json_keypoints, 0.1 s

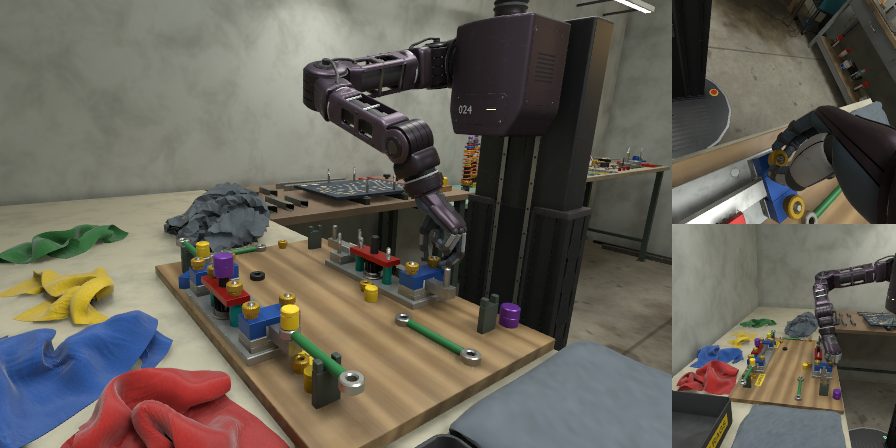R 338 99 89, 12 -18 -98, -54 81 -22, 15, tips 12 25 104, 21 52 106, 5 53 105, -8 33 50, -18 33 45. Base. Camera 879 545 319, -58 -78 -25, -81 59 3
{"arm": {"points": [323.1, 120.9, 206.3, 347.0, 85.0, 92.9, 328.2, 113.4, 85.3], "thumb": [11.7, 24.9, 104.3], "index": [20.5, 52.0, 105.7], "middle": [4.7, 52.8, 104.8], "ring": [-8.1, 33.4, 49.9], "little": [-17.7, 32.9, 44.9]}, "base": [0.0, 0.0, 0.000]}

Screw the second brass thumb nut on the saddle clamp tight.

{"arm": {"points": [329.8, 123.1, 206.3, 340.3, 89.8, 91.0, 334.7, 108.6, 86.8], "thumb": [14.6, 40.8, 99.2], "index": [18.4, 42.8, 102.6], "middle": [4.7, 46.7, 102.9], "ring": [-8.1, 34.4, 47.9], "little": [-17.5, 33.6, 43.9]}}
